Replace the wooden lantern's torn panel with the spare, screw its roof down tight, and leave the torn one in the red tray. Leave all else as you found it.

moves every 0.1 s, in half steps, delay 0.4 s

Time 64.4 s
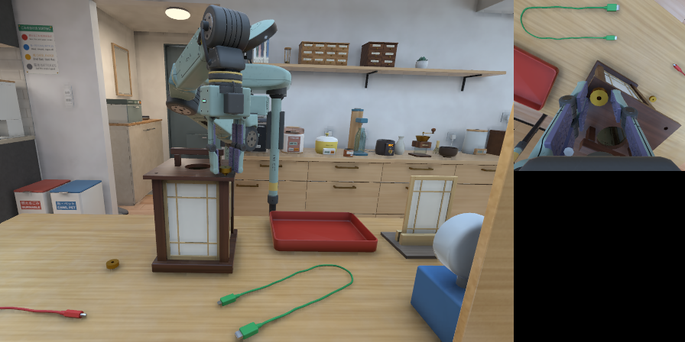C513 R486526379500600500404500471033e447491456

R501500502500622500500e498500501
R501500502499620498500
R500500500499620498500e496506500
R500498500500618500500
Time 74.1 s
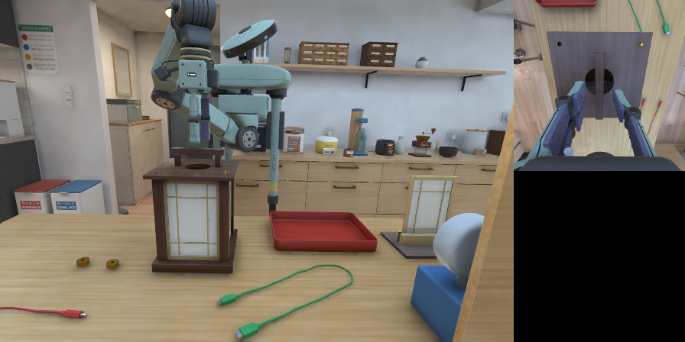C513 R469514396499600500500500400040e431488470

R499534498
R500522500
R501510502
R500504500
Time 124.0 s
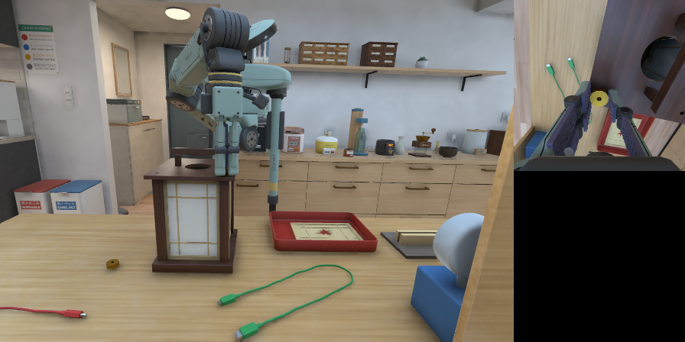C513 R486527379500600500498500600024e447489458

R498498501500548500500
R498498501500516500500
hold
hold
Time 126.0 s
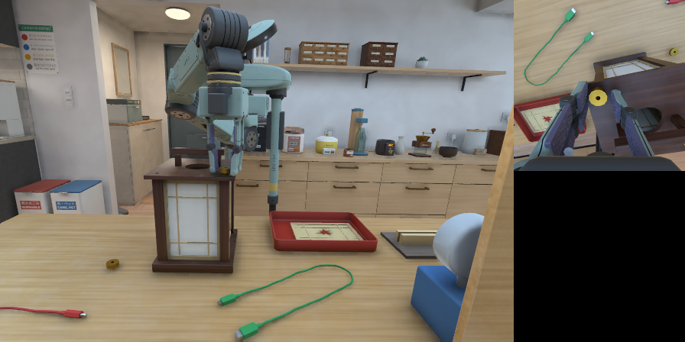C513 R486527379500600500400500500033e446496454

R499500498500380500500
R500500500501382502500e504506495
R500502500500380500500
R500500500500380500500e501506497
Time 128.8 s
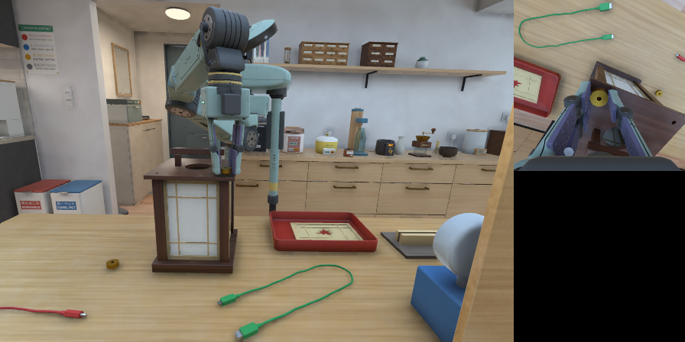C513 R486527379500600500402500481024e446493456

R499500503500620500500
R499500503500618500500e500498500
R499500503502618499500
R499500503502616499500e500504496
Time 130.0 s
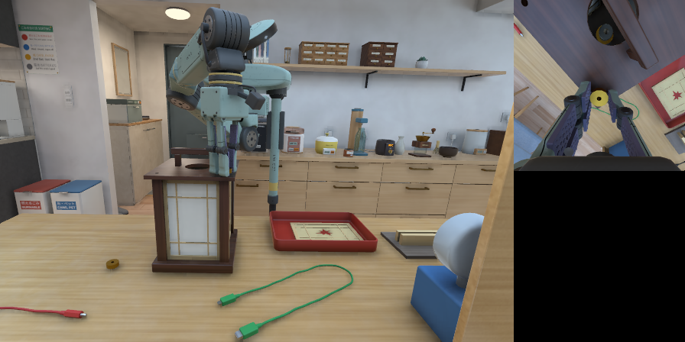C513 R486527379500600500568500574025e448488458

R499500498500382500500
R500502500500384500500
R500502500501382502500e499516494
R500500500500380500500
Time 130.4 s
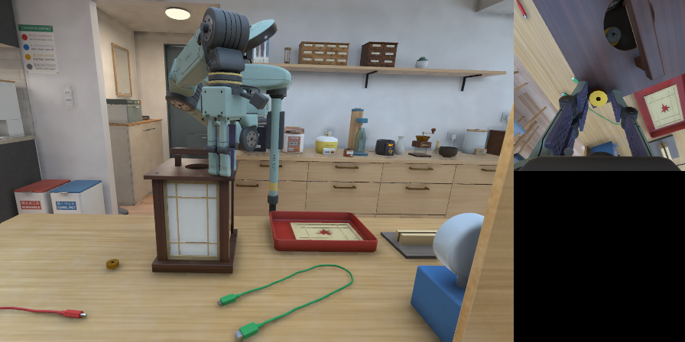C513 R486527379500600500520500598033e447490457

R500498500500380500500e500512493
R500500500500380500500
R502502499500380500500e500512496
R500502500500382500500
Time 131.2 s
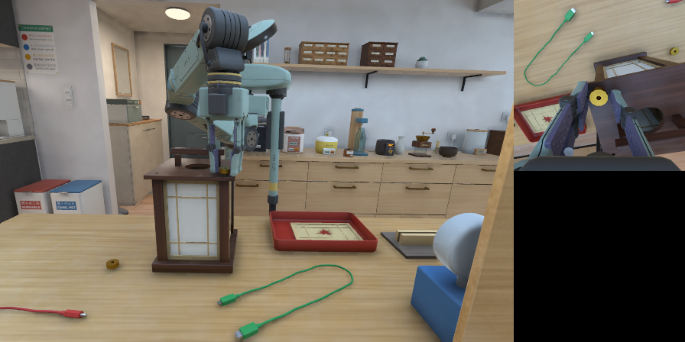C513 R486527379500600500400500499033e446497454

R500500500500382500500e501508495
R500500500500380500500
R500500500500382500500e502508496
R500500500500382500500
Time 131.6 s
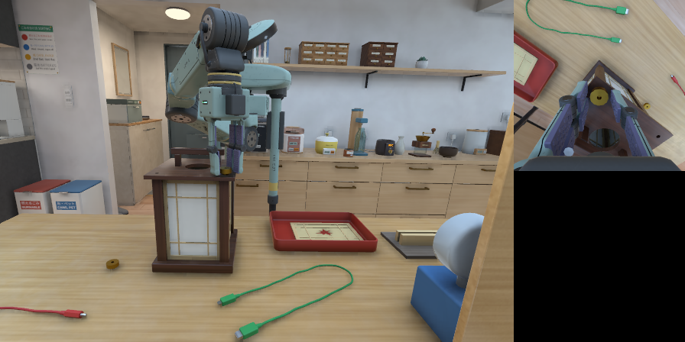C513 R486527379500600500438500422033e446499453

R500500500498382501500e499492503
R500500500498382501500e499486505
R500500500500380500500
R500500500500386500500e501504497
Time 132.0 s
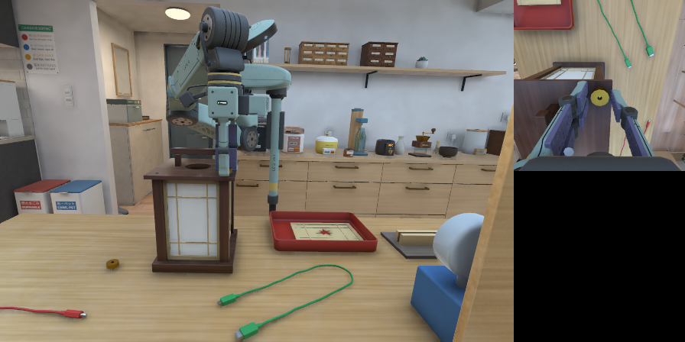C513 R486527379500600501522500402033e446501452

R500500500500400500500
R501500502500426500500
R500500500500460500500
hold
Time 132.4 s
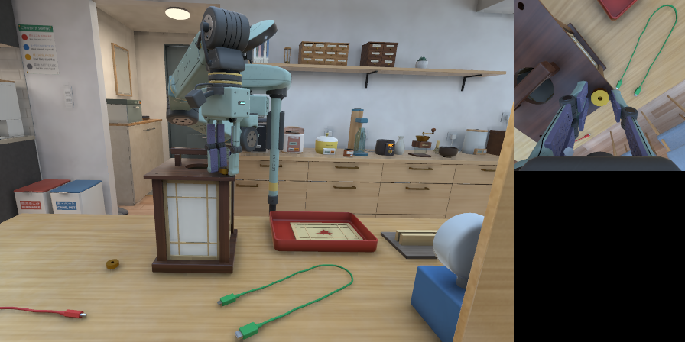C513 R486527379500600500589500455033e446500452

R500500500
hold
hold
hold
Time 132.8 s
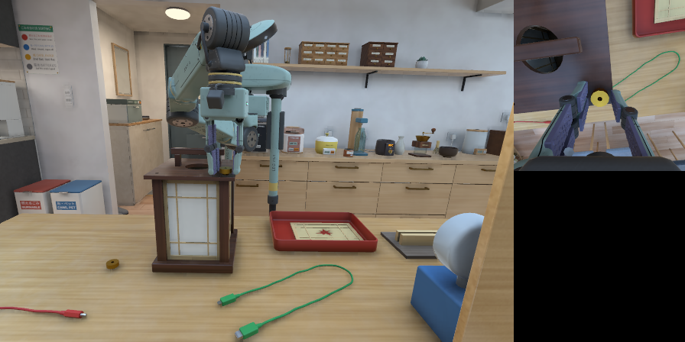C513 R486527379500600500599500488033e446501452

R500500500500528500486e499492503
R500500500500558500500
R500500500500586500500
R500500500500608500500e500492504
R497500499500618500500
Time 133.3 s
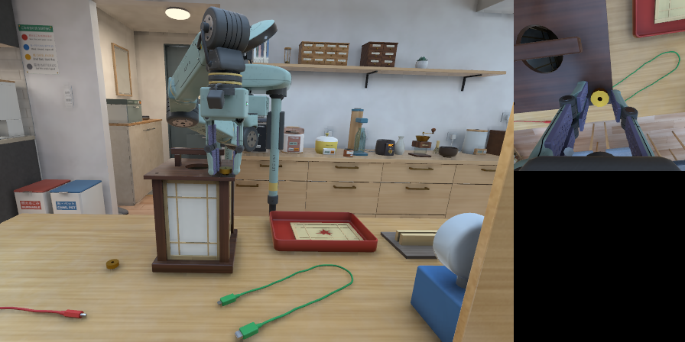C513 R486527379500600500599500485033e446501452

R497500499500618500500e499488505
R497500499500620500493
R497500502500620500504e499486505
R497500502500620500500
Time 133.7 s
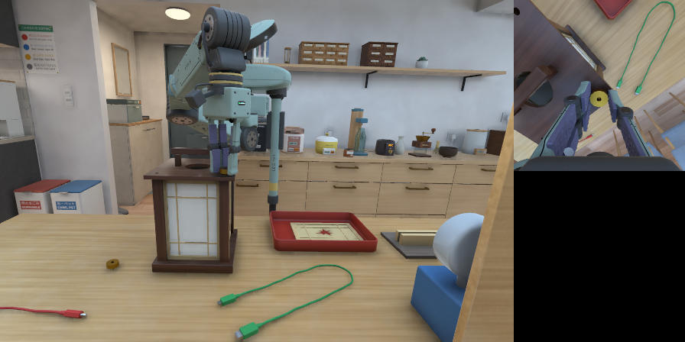C513 R486527379500600500558500419024e446499453

R497500502501622502500e501486506
R497500502503618501500
R497500502502618499500e500484507
R498500504500618500500
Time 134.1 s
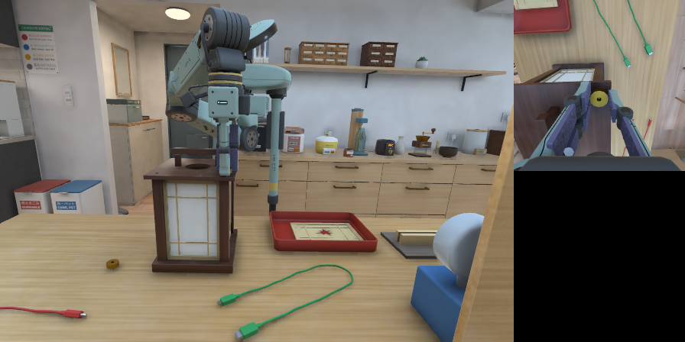C513 R486527379500600499473500404024e446497454

R498500504501620502500e502482511
R498500504502620499500
R499500503502622499500e502484508
R499500503501618502500
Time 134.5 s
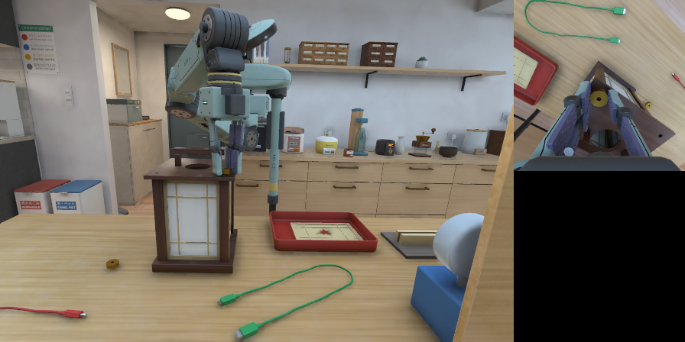C513 R486527379500600499408500460024e446494455

R499500503501620502500e505480509
R499500503500620500500
R498500501500620500500e500500500
R498500501502620499500
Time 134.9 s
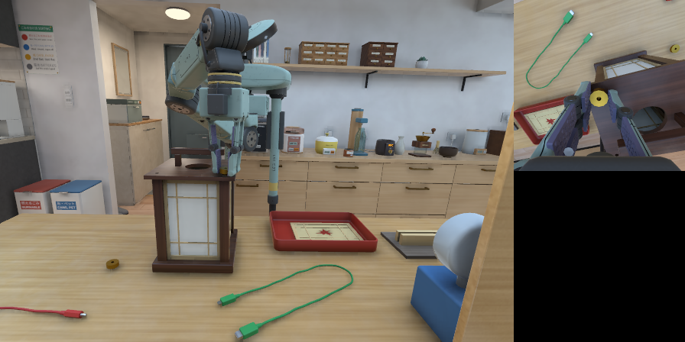C513 R486527379500600500411501546024e447491457

R500500500502620499500
R500500500500618500500e502500499
R500500500501614502500
R500500500501596502500
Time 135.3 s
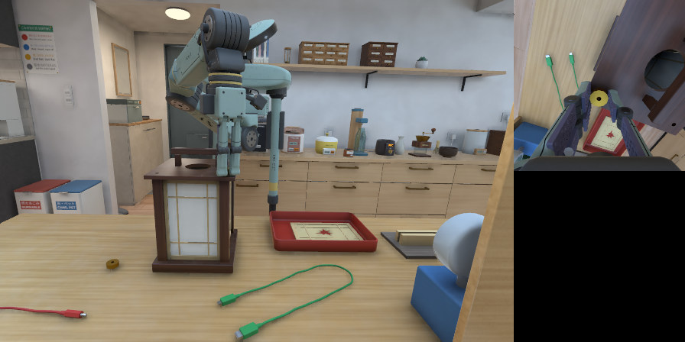C513 R486527379500600500482500598024e447489457

R498500501500568500510e503486505
R498500501500506500509
R498500501500444500500
R502502499500406500500e496514493
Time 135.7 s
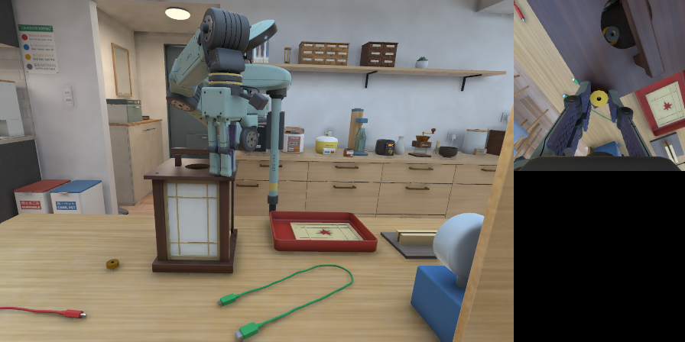C513 R486527379500600500559500581024e448489458

R500500500500388500500
R500500500500382500500e496516493
R500502500500380500500
R500500500500382500500e497514495
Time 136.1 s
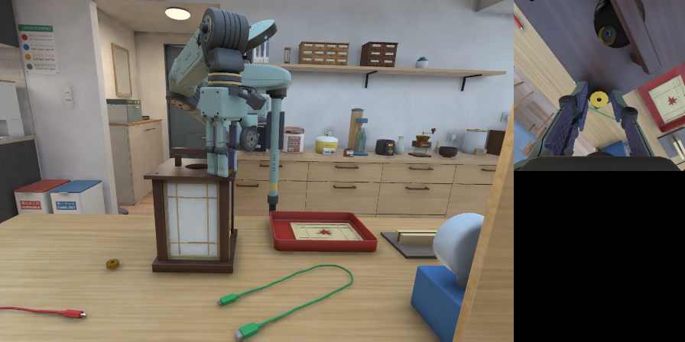C513 R486527379500600500535500594033e447489457

R500500500500380500500
R500500500500384500500
R501500497500382500500e501512495
R499500498500380500500
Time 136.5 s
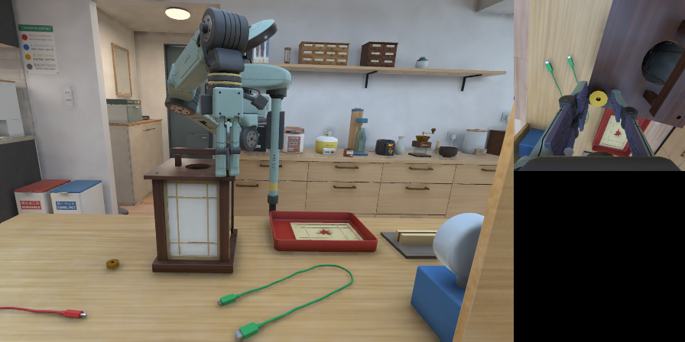C513 R486527379500600500449500586033e446493456

R500500500498380501500e500510496
R500502500500380500500
R500500500500380500500e500510496
R502500499500378500500
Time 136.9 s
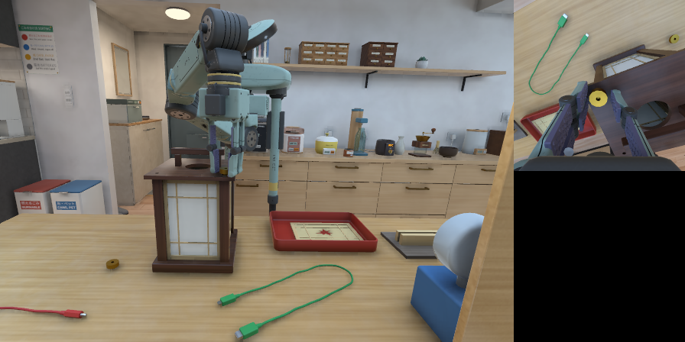C513 R486527379500600500401500515033e446496454

R500500500498382501500e500508496
R500500500500380500500
R500498500500384500500e501506497
R500500500500382500500
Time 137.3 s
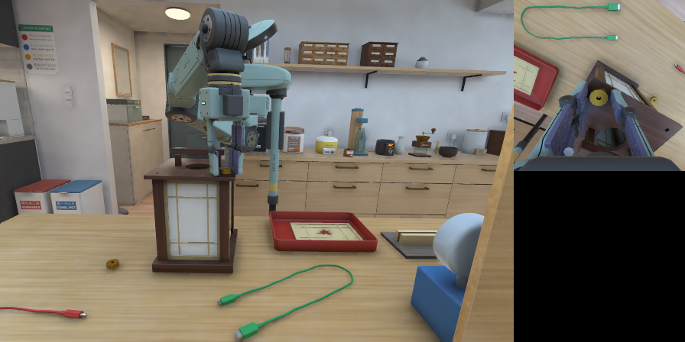C513 R486527379500600500426500432033e446499453

R500502500500380500500e500502500
R502502499500380500500e502488503
R500498500498384501500
R500498500500382500500e500504500
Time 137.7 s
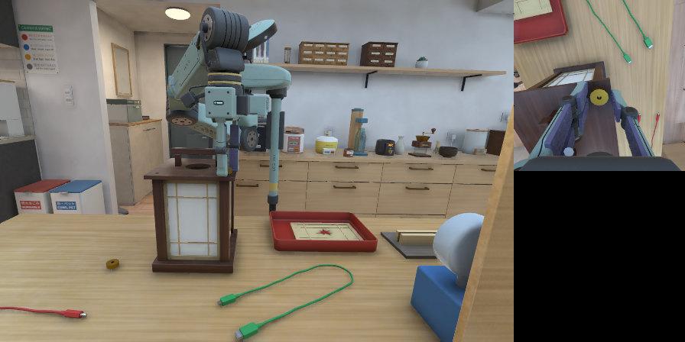C513 R486527379500600500507500400033e446501452

R500500500500384500500
R501502502500396500500e499504498
R501502502500418500486
R500500500500478500500
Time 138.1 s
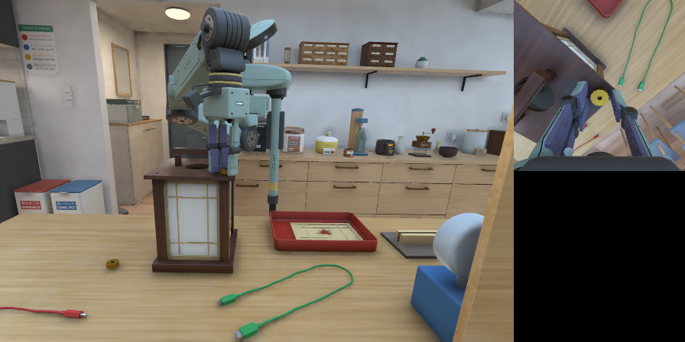C513 R486527379500600500582500443033e446500452

R500500500500542500500
R500500500500586500500e499490505
R497498499500610500500
R497498499500618500500
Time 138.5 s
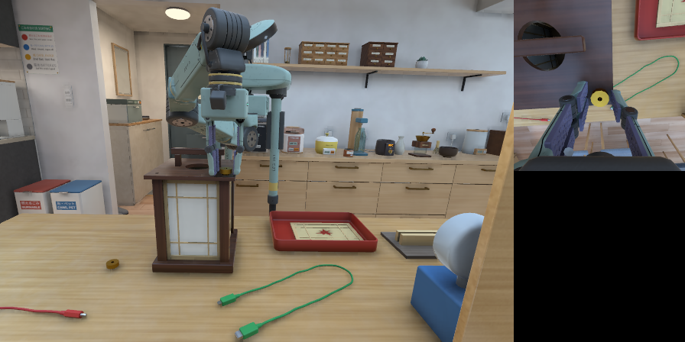C513 R486527379500600500600500492029e446501452

R497500499500622500493e500488504
R498498501500622500504
R498498501500618500500e499486505
R498500501500618500500
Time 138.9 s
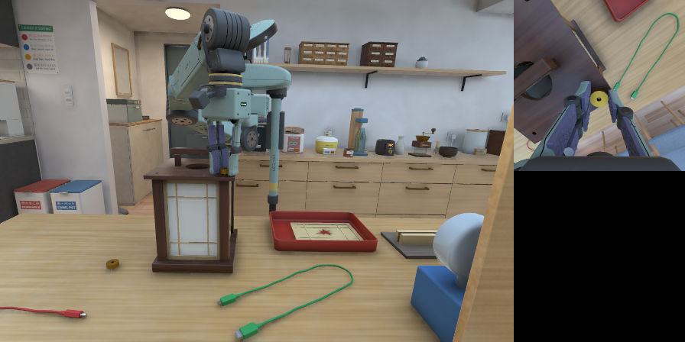C513 R486527379500600500569500427024e446500452

R497498502500620500500e500486504
R498500504502620499500
R498500504502618499500e501484506
R498500504503620501500
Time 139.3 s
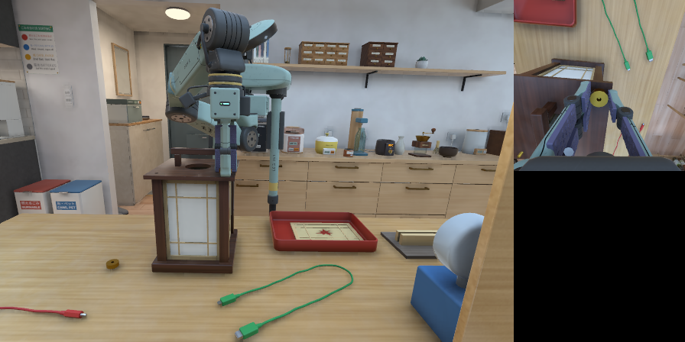C513 R486527379500600500486500401024e446498454

R498498504503618501500e503484505
R498500501501620502500
R498500501501620502500e503482510
R499498503500618500500
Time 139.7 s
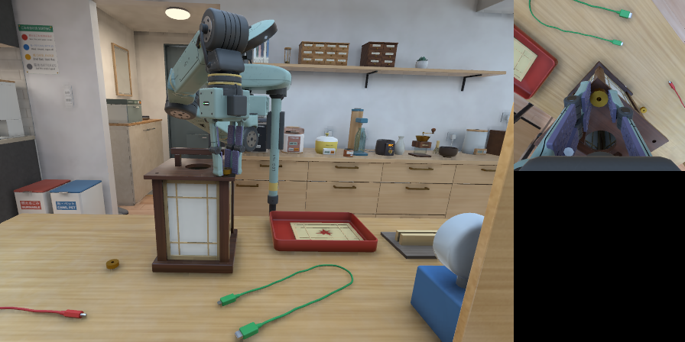C513 R486527379501600500414500449024e446495455

R499498503500618500500e503480510
R499498503502618499500
R499498503502618499500
R499498503500620500500e501498497
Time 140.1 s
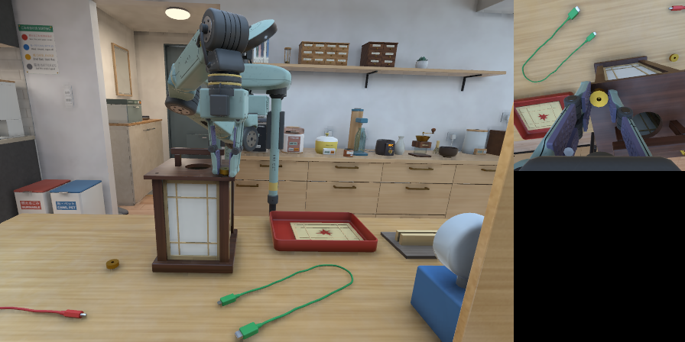C513 R486528379500600499407500536024e446491457

R499498503501614502500
R500498500500598500500
R500498500500576500500e501502497
R500498500500544500500
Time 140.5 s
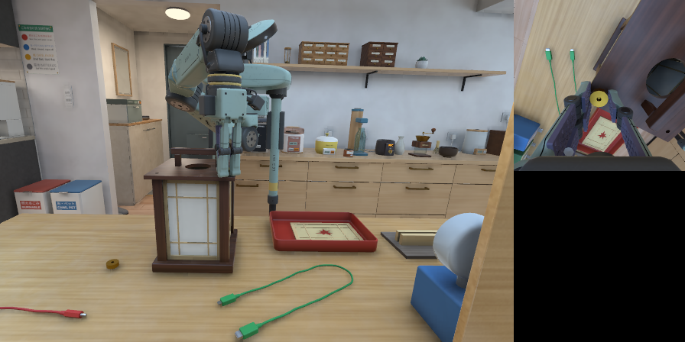C513 R486528379500600499469501595024e447489458

R498498501500514500500
hold
hold
R501498502502502499490
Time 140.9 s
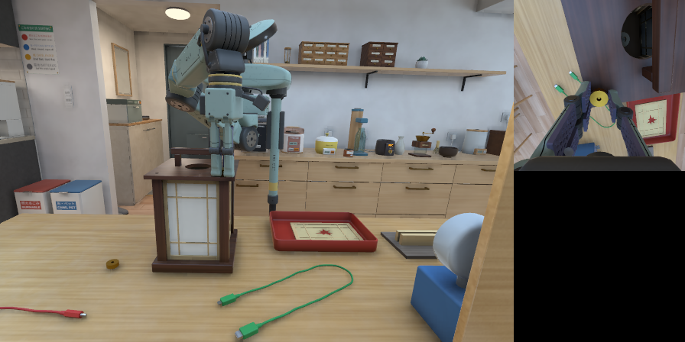C513 R486528379500600499524501597024e447490457

R501498502502506499500
R499498503500510500500
R499498503500512500500
R499500503501516502500
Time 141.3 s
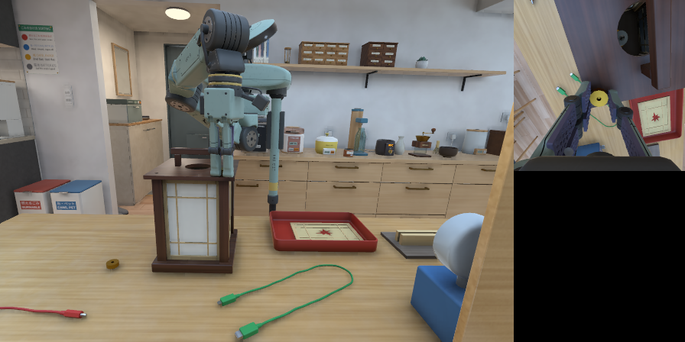C513 R486528379500600500526500597024e447490457

R500500500501518502500
R500500500502514499500
R500500500500496500500
hold
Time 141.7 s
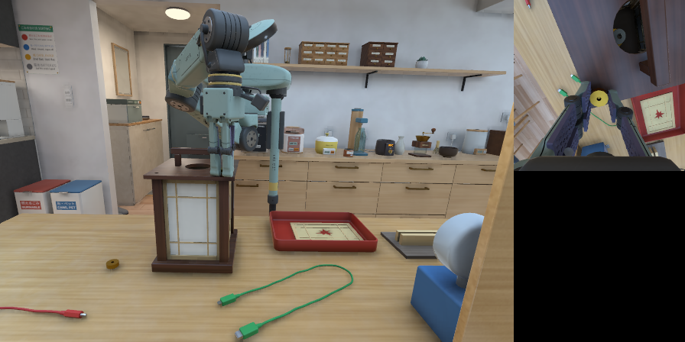C513 R486528379500600499534501594024e447489458

hold
hold
hold
R501498502500500500516
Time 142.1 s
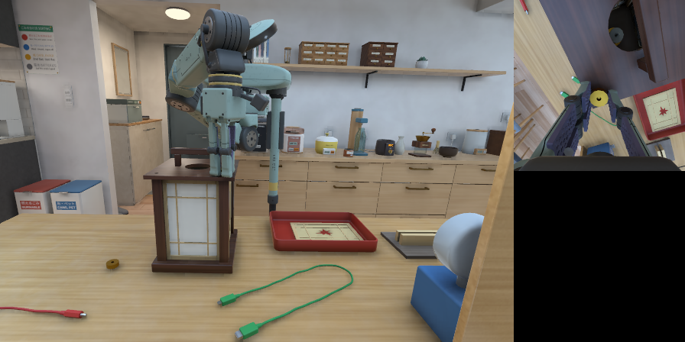C513 R486528379500600499536501593024e447489457

hold
R500498500
hold
hold
hold
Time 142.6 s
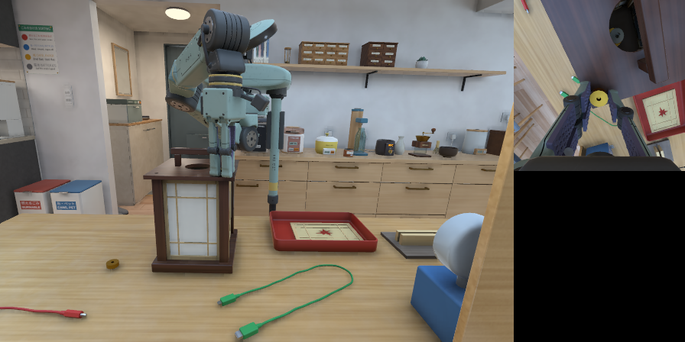C513 R486527379500600499536501593032e447489457

R500498500
R500486500
R498474501500498500500
R488466500500492500500
R469464499500482500500
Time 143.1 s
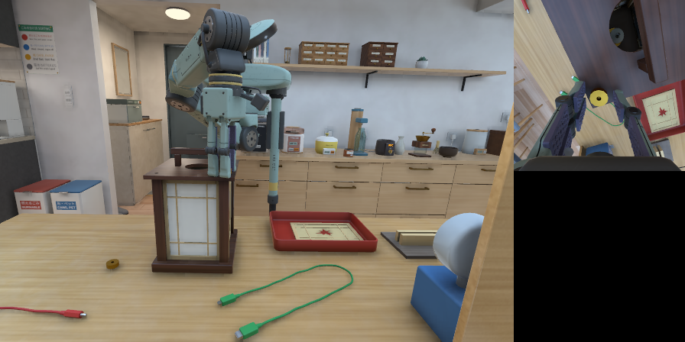C513 R486527379500600499536501593040e447489457

R439474494500464500500
R407484492500446500500e479502512
R385498488500430500500e472510512
R380510489500420500500e474518506
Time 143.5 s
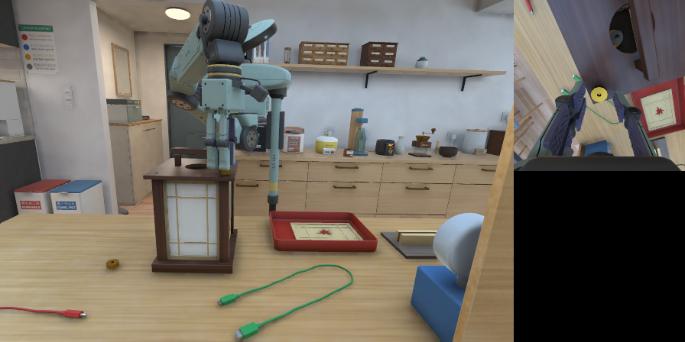C513 R484522379500600499532501595040e448488458

R389526484500416500500e478528499
R399542478499414503500e484532493
R434560474499418503500e490536487
R461574472498422501500e491542484
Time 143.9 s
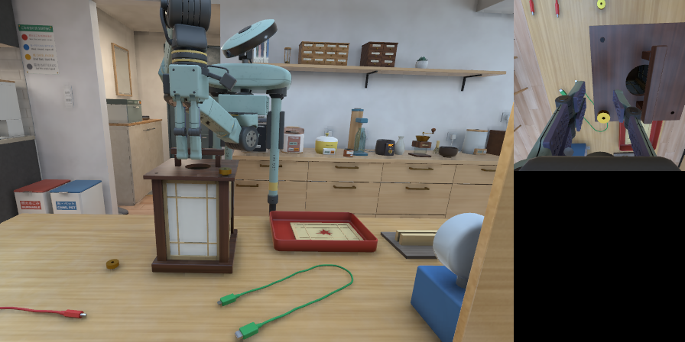C513 R464519377501600499489501599040e443490459

R468590472498418501500e486548487
R457600478499410503500e480552493
R439600491499404503500e468552505
R424592505498406501500e458548515
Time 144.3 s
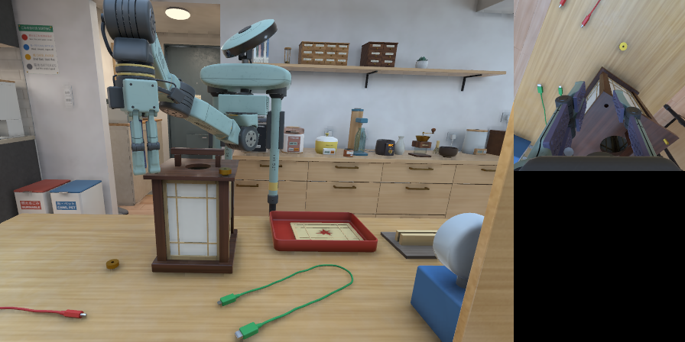C513 R446529371501600500433501574040e440498457

R418590522500410500500e448548530
R430588534500420500500e441546541
R456582544498434501500e433542553
R483568550500450500500e441530558
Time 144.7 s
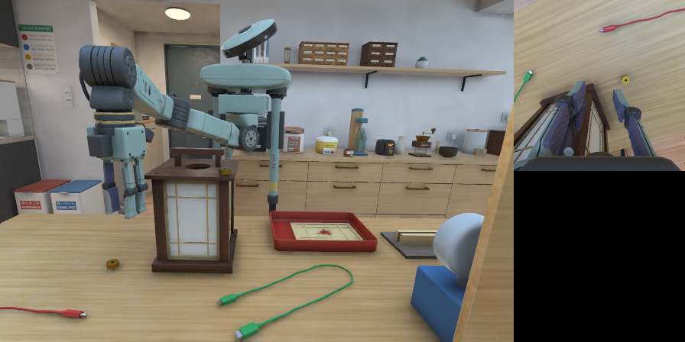C513 R437548368500600500403500525040e437507456

R502546538500468500500
R507526524500482500500
R506510510
hold
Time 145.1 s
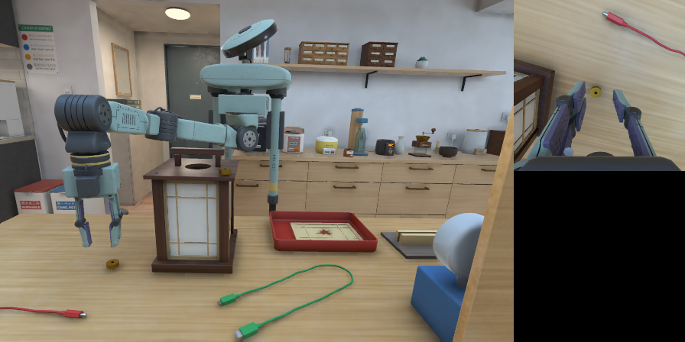C513 R422569375500600500408500462040e421518467

hold
R500508500500500500494
R500516500
R500530500
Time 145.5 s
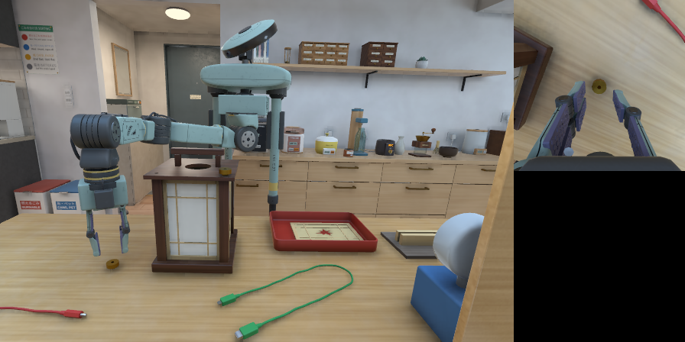C513 R423574380500600500413500451040e418519470

R499536498
R499532498
R500520500
R500510500
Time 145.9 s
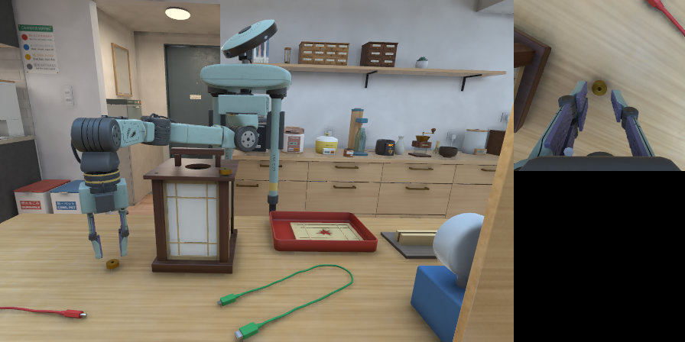C513 R423577380500600500413500451034e418521470

hold
hold
R500500500502500499466
hold
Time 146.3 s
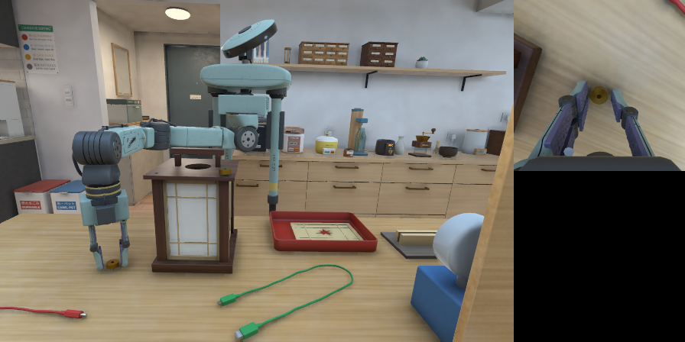C513 R423582380500600500413500451034e417524470

hold
hold
hold
hold
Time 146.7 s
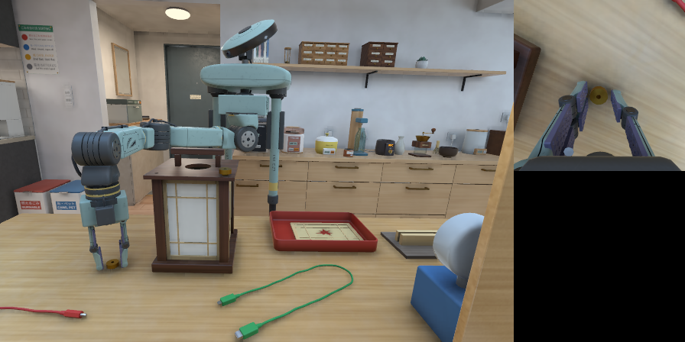C513 R423582380501600501413501451030e418524470

hold
hold
R500486500500496500500
R501470502500490500500
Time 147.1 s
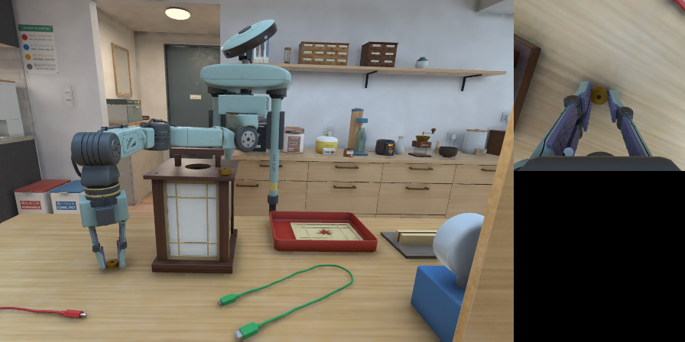C513 R423582380501600501413501451024e418524470

R503446510500468500500e497470511
R507426519500442500500e493456520
R510412529500418500500
R513408534500404500500
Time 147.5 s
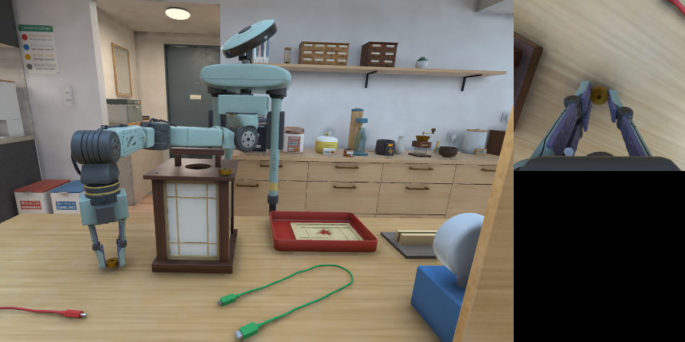C513 R423579380501600501415501448024e418523470

R514412536502398499500e492464526
R517420537502398499500e494464522
R518424536502398499500e496468521
R521426536500396500500e495474519
